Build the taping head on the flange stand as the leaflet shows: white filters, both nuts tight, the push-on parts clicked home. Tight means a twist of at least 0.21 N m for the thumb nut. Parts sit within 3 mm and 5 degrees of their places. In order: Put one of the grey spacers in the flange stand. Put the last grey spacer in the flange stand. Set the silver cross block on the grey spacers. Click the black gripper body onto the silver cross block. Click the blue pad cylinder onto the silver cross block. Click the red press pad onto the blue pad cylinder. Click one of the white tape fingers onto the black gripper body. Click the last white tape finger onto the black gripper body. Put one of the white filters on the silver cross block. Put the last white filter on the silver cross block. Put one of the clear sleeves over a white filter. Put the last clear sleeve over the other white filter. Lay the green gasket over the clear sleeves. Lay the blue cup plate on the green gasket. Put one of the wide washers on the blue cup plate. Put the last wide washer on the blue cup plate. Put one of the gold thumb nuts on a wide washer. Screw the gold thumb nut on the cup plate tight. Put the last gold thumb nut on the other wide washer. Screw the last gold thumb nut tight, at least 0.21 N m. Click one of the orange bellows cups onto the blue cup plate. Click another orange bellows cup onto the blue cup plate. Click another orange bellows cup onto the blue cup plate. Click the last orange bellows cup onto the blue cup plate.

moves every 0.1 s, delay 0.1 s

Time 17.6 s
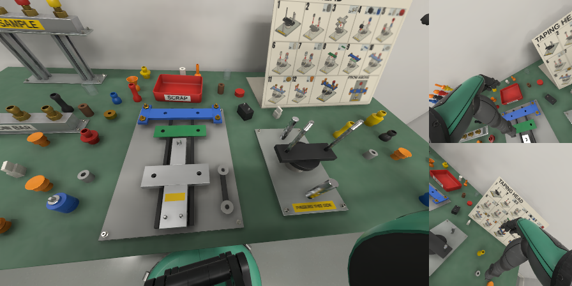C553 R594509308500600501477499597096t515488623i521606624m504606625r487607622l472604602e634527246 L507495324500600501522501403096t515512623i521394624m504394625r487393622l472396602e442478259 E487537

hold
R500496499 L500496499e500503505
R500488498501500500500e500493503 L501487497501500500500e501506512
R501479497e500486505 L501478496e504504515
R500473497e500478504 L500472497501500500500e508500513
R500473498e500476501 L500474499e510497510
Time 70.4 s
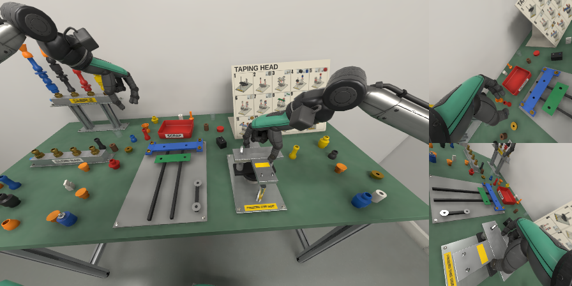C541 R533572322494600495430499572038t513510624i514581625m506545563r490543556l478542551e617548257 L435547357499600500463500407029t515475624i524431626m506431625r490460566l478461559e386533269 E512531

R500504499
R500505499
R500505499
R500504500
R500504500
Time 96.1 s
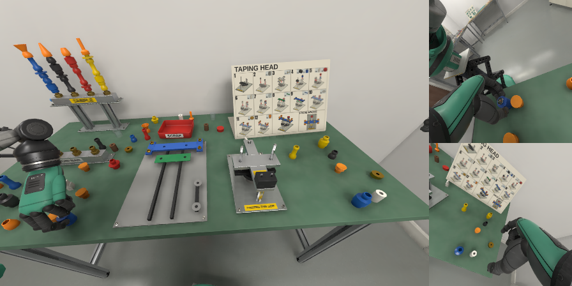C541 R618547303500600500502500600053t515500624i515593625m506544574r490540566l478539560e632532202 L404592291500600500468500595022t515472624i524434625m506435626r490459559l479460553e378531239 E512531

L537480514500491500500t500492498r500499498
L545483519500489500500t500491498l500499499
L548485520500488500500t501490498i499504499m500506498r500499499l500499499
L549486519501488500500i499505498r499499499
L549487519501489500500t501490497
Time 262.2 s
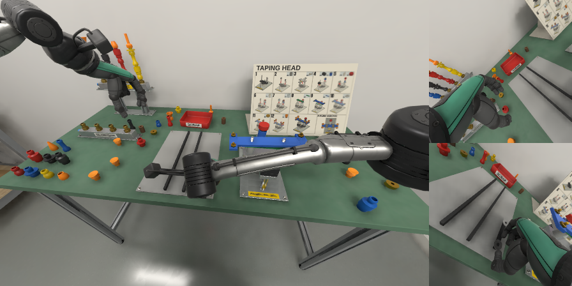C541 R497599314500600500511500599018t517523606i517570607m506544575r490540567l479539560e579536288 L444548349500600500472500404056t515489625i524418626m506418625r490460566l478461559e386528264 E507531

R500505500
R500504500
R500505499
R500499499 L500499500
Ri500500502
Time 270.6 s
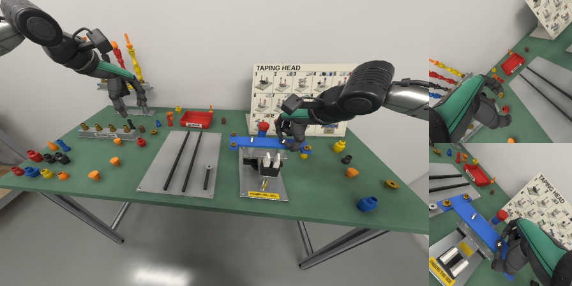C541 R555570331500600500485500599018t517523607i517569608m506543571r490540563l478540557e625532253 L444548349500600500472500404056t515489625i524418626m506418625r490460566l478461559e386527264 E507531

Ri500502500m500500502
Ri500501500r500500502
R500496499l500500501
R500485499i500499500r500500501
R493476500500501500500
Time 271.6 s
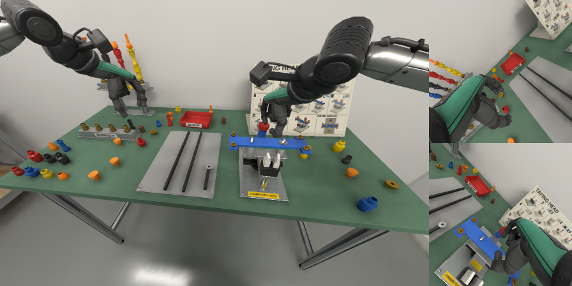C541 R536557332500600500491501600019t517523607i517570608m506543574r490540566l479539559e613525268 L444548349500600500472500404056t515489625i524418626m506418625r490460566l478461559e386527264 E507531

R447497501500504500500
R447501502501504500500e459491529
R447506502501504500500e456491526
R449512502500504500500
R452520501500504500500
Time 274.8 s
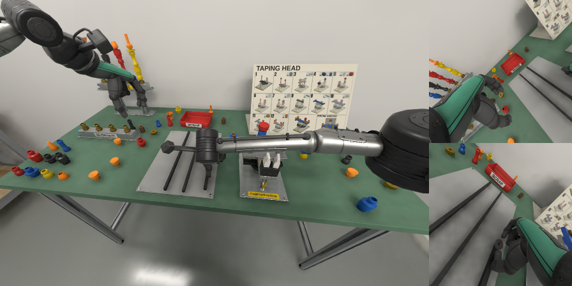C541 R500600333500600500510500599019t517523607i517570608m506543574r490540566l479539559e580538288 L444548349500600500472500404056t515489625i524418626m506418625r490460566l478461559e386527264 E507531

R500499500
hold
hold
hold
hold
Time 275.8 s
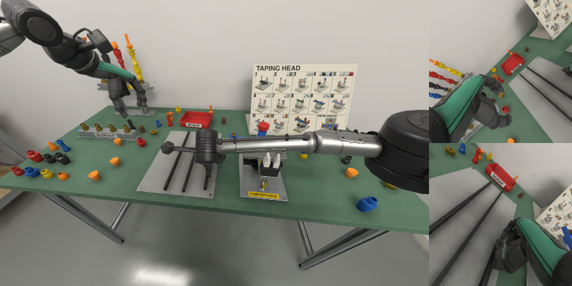C541 R499600333500600500510500599012t517527607i517566608m506543574r490540566l479539559e580538288 L444548349500600500472500404056t515489625i524418626m506418625r490460566l478461559e386527264 E507531

Rt501501500i501495500
Rt501502500i501495500
Rt500503500i500495500
Rt500501499i500498499
Rt500503498i500497497m500500497r500500497l501500498
R501501500
Ri501496498m500500497r500500497l501500497
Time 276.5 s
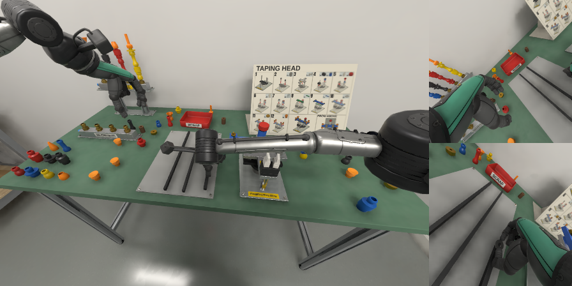C541 R499600333500600500510500599009t517529606i518563608m506543572r490540564l479539558e580538288 L444548349500600500472500404056t515489625i524418626m506418625r490460566l478461559e386527264 E507531

Rm500500497r500500497l501500497
R500500500
Rm500500497r500500497l500500498
hold
Rm500500497r500501498l500501498
hold
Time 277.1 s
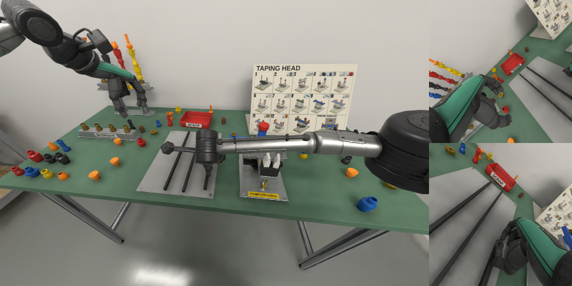C541 R500600333500600500510500599009t517529606i518563608m506544566r490540559l479540553e580538288 L444548349500600500472500404056t515489625i524418626m506418625r490460566l478461559e386527264 E507531

hold
R498490500m500501498r499501499l500501499
R496479501500499500500
R492466502500497500500
R489457504500496500500r500501499e494480501
R490452504500495500500e495476500
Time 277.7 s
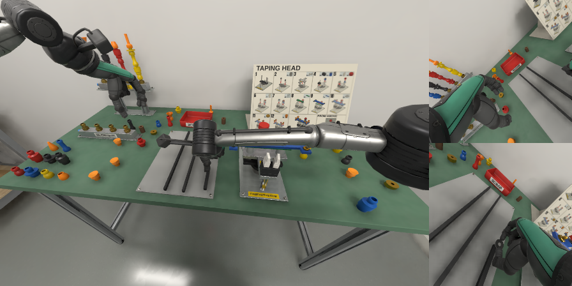C541 R496588334500600499506501600010t517529606i518563608m506545564r490541558l478541553e578533289 L444548349500600500472500404056t515489625i524418626m506418625r490460566l478461559e386527264 E507531

R496450504500495500500
R507451503500495500500
R518454502500495500500
R531463500500495500500
R541472499500494500500e539491483
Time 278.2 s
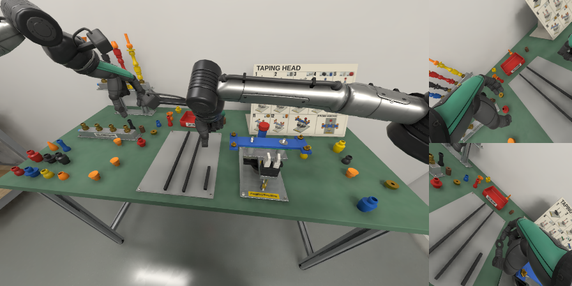C541 R500565335500600500498500600010t517529606i518563608m506545564r490542558l479541552e585524285 L444548349500600500472500404056t515489625i524418626m506418625r490460566l478461559e386527264 E507531

R547482498500494500500e543495479
R549489497500495500500e544501476
R548498496499495500500e541507475
R544503496499495500500e537508474
R533507496500496500500
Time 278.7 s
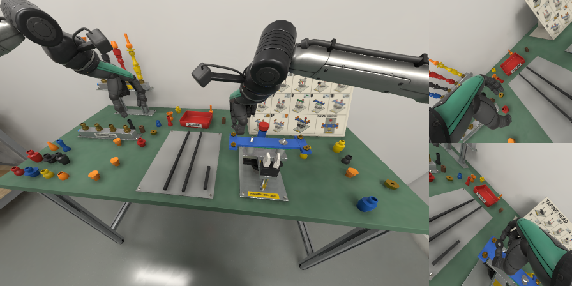C541 R527559334500600500487500599010t517529606i518563608m506545564r490542558l479541552e607524273 L444548349500600500472500404056t515489625i524418626m506418625r490460566l478461559e386527264 E507531

R521510497
R510507499
hold
hold
hold
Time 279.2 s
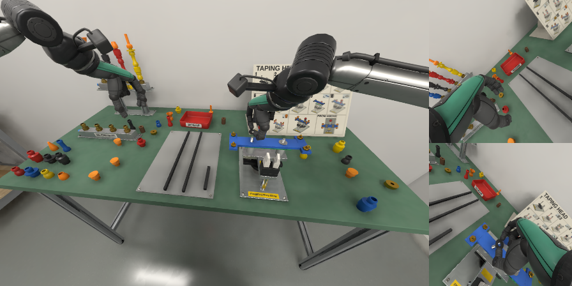C541 R532562333500600500485500599010t517529606i518563608m506545564r490542558l479541552e612527269 L444548349500600500472500404056t515489625i524418626m506418625r490460566l478461559e386527264 E507531

R500500499
R500502500
R500505500
R501506501
R501506500
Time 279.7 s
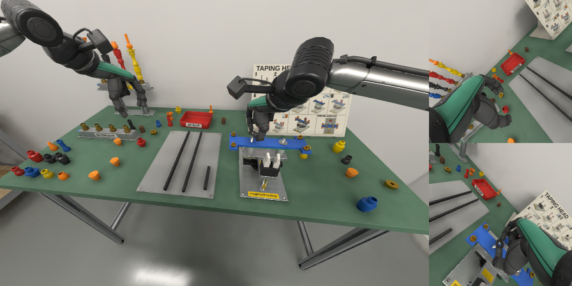C541 R533564333500600500485500599010t517529606i518563608m506545564r490542558l479541552e612527269 L444548349500600500472500404056t515489625i524418626m506418625r490460566l478461559e386527264 E507531

R501505500
R500505500500499500500
R500505500
R500506500
R500506500
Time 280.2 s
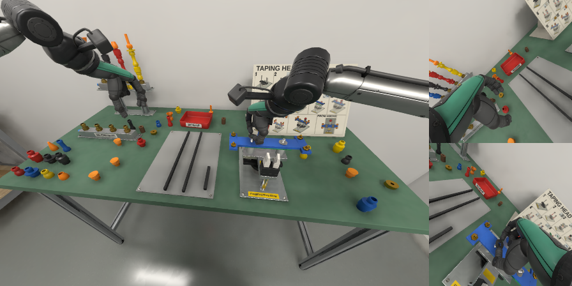C541 R533567334500600500485500599010t517529606i518563608m506545564r490542558l479541552e612529269 L444548349500600500472500404056t515489625i524418626m506418625r490460566l478461559e386527264 E507531

R500505500
R500505499
R500500500
R500499500
hold
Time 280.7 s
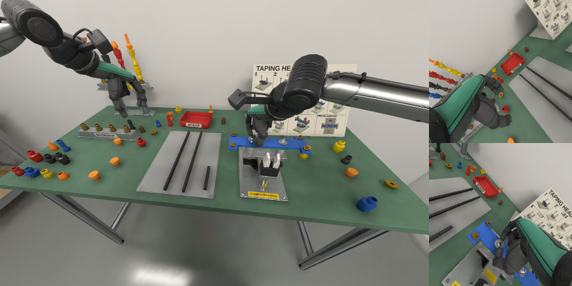C541 R533568334500600500485500599009t517530606i518563608m506545564r490542558l479541552e612529269 L444548349500600500472500404056t515489625i524418626m506418625r490460566l478461559e386527264 E507531

hold
hold
hold
R499501499t499500499
R499502498t499499500i500496499m500500501r500500501
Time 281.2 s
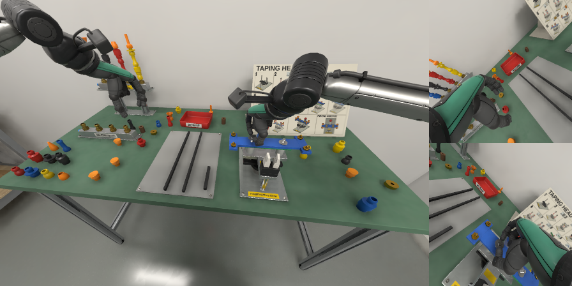C541 R533568334500600500485500599009t516529606i518563608m506545564r490542558l479541552e612529269 L444548349500600500472500404056t515489625i524418626m506418625r490460566l478461559e386527264 E507531

Rm500500502l500500501
R498500500m500499503r500500502
Rt501501500i501496498
R499500501m500500501
R500500501t501502499m500501499r500500499
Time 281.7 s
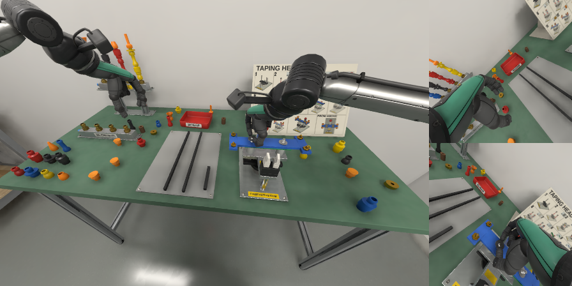C541 R532568334500600500485500599009t516528607i518562608m506544567r490542560l478541553e612530269 L444548349500600500472500404056t515489625i524418626m506418625r490460566l478461559e386527264 E507531

R501500501m500501498l500500499
R502500501r500501498
R503500501500501500500t500501499i501497498
R503499499t499500499m500499501r500500501l501500501
R502499498i500498499m500499502
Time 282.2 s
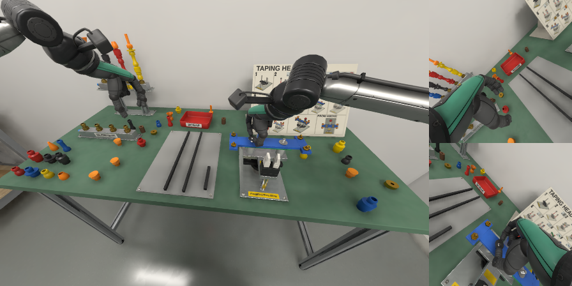C541 R533568334500600500485500599010t517528606i519562608m506544566r490542558l478541553e613530269 L444548349500600500472500404056t515489625i524418626m506418625r490460566l478461559e386527264 E507531

R501499497r500499502l501499502
R500500497t500502499i500497499
R499500496t501502500m500500501
R497500496
R496500497
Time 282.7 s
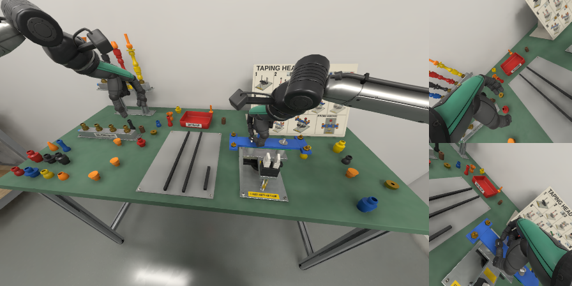C541 R533568333500600500486500599008t517530606i518563608m506544568r490541560l479540554e613530268 L444548349500600500472500404056t515489625i524418626m506418625r490460566l478461559e386527263 E507531

R496500498t501501500i501495498m500500499r500500499l500501499
R497500499m500501498r500501498
R497500500t500502499i501494497m500500497l500501498
R498500501m500500497r500501498l500501498
R499500502m500501497r500501498
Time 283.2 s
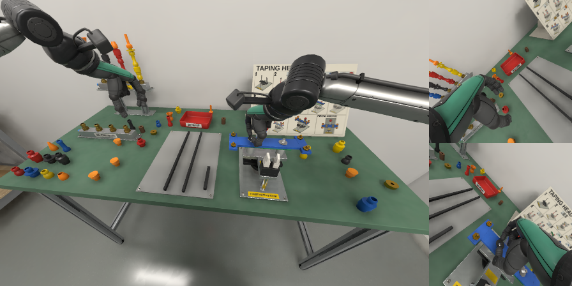C541 R532568333500600500486500599008t517530606i518563608m506544565r490542558l478541553e612530270 L444548349500600500472500404056t515489625i524418626m506418625r490460566l478461559e386527264 E507531

R500499503
R502499503l500500499
R503500502
R503500501500500500500i501496499m500500501
R502500499r499499501l501500501
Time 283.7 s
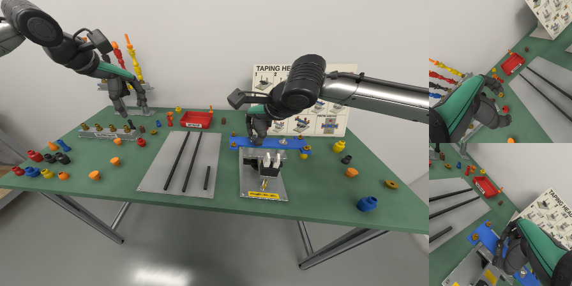C541 R533568334500600500485500599008t518530607i518562608m506545563r490543557l478542551e612530269 L444548349500600500472500404056t515489625i524418626m506418625r490460566l478461559e386527264 E507531

R501500498
R500500499t499502498m500499501
hold
hold
R500501499
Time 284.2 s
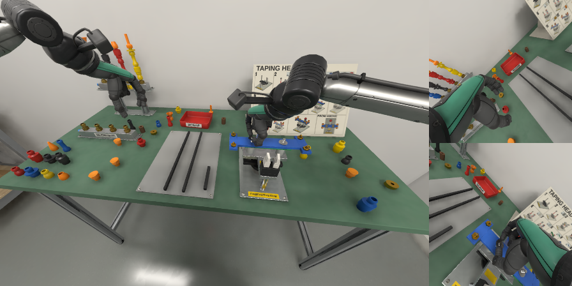C541 R533568334500600500485500599008t518531606i518562609m506544565r489542558l479542552e612530269 L444548349500600500472500404056t515489625i524418626m506418625r490460566l478461559e386527264 E507531

R500503499
R500505499t499502498i500494497m500501499r500501499l500500499
R500505500
R500505500
R500506499
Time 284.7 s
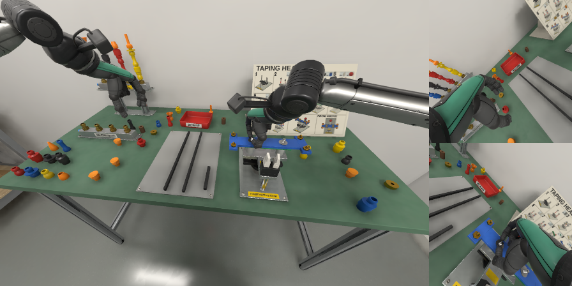C541 R533570334500600500485500599008t518531606i518562608m506545564r490543557l478542551e612531269 L444548349500600500472500404056t515489625i524418626m506418625r490460566l478461559e386527264 E507531

R500499499
Rt499502499i501495499
R500499500
Rt499501499m500499501r500500501l501500501
hold
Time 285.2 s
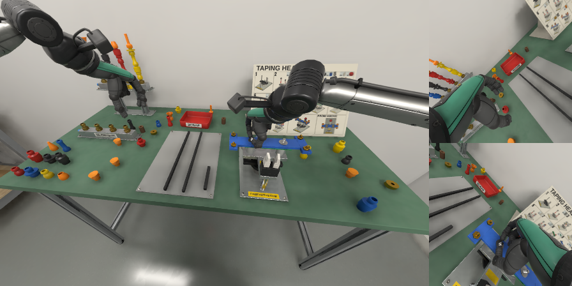C541 R533570333500600500485500599008t518531606i518562609m506545564r490543557l478541552e612531269 L444548349500600500472500404056t515489625i524418626m506418625r490460566l478461559e386527264 E507531

hold
Ri500497498
R500499500t500501500i500499500r500500499l500500499
Rt500499500i500501500m500501499
R500500500t500498500i500502500
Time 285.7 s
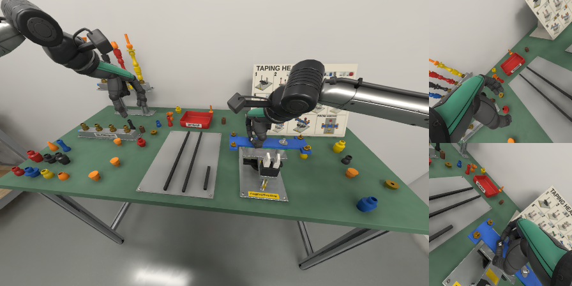C541 R533570334500600500485500599008t518530606i518563609m506544564r490543557l478541552e612531269 L444548349500600500472500404056t515489625i524418626m506418625r490460566l478461559e386527264 E507531

Rt500497501i500503500
Rt499495501i499506500m500499503r500500502l500499501
Rt499494501i499509499m500498506r500498503l501497503
Rt499496500i499508499m500498507r500497504l501498505
Rt500498499m500500506r500499503
